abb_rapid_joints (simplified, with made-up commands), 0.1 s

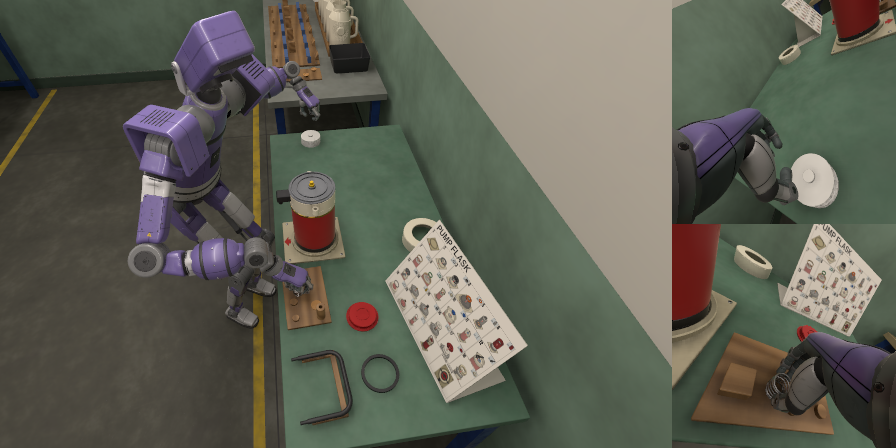R joints 27 49 -24 113 31 -55 23, 447 -241 41, 0 1 -100, 97 25 0, 28, tips 15 26 124, 24 69 126, 6 68 125, -10 40 60. L joints -16 27 74 99 84 -89 -65, 145 557 128, 1 1 -100, -96 27 0, 20, tips 16 -23 106, 17 -71 108, 6 -44 74, -10 -40 66. Torso joints 426. Base. Camera 811 -833 1122, -24 62 -75, 93 36 0
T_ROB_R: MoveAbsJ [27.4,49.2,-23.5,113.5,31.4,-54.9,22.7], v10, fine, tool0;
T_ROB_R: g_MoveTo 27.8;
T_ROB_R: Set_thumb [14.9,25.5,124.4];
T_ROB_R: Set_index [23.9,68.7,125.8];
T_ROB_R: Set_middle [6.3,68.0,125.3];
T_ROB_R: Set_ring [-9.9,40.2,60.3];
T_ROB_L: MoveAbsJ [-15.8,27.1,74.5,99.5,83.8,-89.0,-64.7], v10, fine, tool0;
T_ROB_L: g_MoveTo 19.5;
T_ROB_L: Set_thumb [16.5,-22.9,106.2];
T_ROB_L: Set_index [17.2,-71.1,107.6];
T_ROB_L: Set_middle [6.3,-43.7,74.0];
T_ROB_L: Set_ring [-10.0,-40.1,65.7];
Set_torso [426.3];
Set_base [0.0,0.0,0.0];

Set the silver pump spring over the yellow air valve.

T_ROB_R: MoveAbsJ [29.2,51.6,-22.7,116.9,35.1,-57.9,22.1], v150, fine, tool0;
T_ROB_R: g_MoveTo 13.0;
T_ROB_R: Set_thumb [16.0,35.1,122.6];
T_ROB_R: Set_index [23.1,63.4,124.7];
T_ROB_R: Set_middle [6.3,64.2,124.2];
T_ROB_R: Set_ring [-9.9,41.2,58.1];
T_ROB_L: g_MoveTo 19.6;
T_ROB_L: Set_thumb [16.3,-22.7,106.2];
T_ROB_L: Set_index [17.1,-71.3,107.6];
T_ROB_L: Set_middle [6.3,-43.6,73.4];
T_ROB_L: Set_ring [-10.0,-39.8,65.9];
Set_base [-0.2,0.0,0.0];
